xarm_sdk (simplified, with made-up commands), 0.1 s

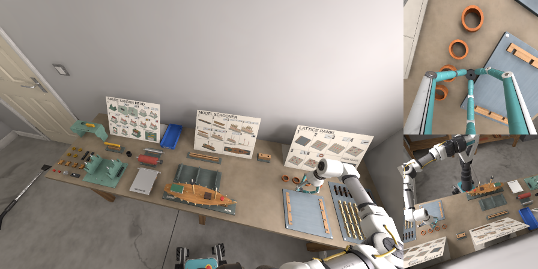R 445 -650 12, 0 0 -100, -95 32 0, 23, tips 0 -19 198, 16 8 198, -15 8 199. Camera 109 -17 1030, 62 -3 -78, -6 -100 -1
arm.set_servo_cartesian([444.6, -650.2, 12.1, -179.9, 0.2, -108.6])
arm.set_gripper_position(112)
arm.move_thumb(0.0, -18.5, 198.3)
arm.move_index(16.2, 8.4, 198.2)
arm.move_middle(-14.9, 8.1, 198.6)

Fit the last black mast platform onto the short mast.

arm.set_servo_cartesian([445.0, -650.2, 12.1, -179.9, 0.2, -108.6])
arm.set_gripper_position(41)
arm.move_thumb(0.0, -15.7, 197.4)
arm.move_index(11.1, 5.7, 196.9)
arm.move_middle(-11.1, 6.0, 197.5)
